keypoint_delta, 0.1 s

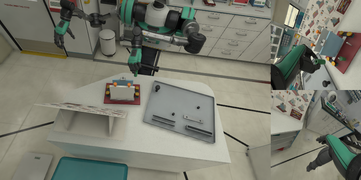R -406 647 794, 0 100 1, -45 1 -89, 96, tips 15 -12 123, 21 106 124, 4 106 125, -13 107 122, -28 104 102. L 53 660 582, 30 94 -18, 39 5 92, 8, tips 15 -31 124, 15 -61 126, 7 -45 63, -10 -43 56, -22 -42 50. Base. Camera 868, 7 83 55, 100 -8 0

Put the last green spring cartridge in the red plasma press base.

R500500500t500500500 L444511505490502493494503508t501491498i502509497r500500500l500500500 B500500500
